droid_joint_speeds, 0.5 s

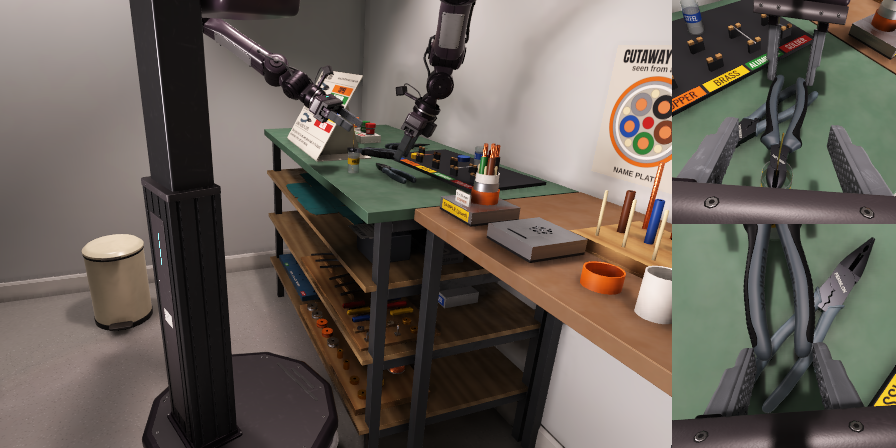R joints 70 25 -105 66 -53 16 19, 489 -74 923, -17 39 -91, 92 40 0, 44. L joints 28 59 -77 106 -4 4 42, 426 65 990, 41 -77 -48, -88 -47 0, 70. Torso joints 929. Base. Camera -451 -950 1187, 59 73 -35, 78 -62 2

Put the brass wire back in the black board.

[0.00, 0.00, 0.00, 0.00, 0.00, 0.00, 0.00, 0.66, -0.51, -0.27, 0.03, -0.22, 0.93, 0.10, -0.15, 0.37, 0.000, 0.000, 0.000, 0.000]
